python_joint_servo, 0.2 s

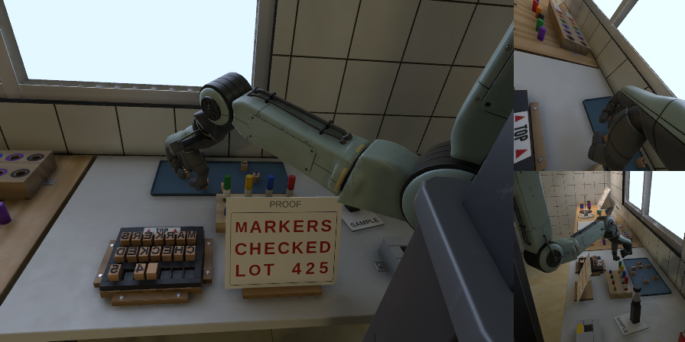R joints -67 -1 101 -11 -64 10, 294 442 63, 7 -5 -100, 55 84 0, 10, tips 22 36 129, 23 77 131, 8 52 89, -13 48 80. Torso joints 730. Base. Camera -239 199 470, 83 14 -54, 22 -97 8
arm.servo_j([-1.161, -0.025, 1.757, -0.185, -1.112, 0.170])
arm.gripper.move(0.010)
arm.move_thumb(0.022, 0.036, 0.129)
arm.move_index(0.023, 0.077, 0.131)
arm.move_middle(0.008, 0.052, 0.089)
arm.move_ring(-0.013, 0.048, 0.080)
torso.move(0.730)
base.move(0.000, 0.000, 0.000)

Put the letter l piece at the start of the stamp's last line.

arm.servo_j([-1.195, 0.017, 1.693, -0.382, -1.176, 0.475])
arm.move_index(0.024, 0.077, 0.131)
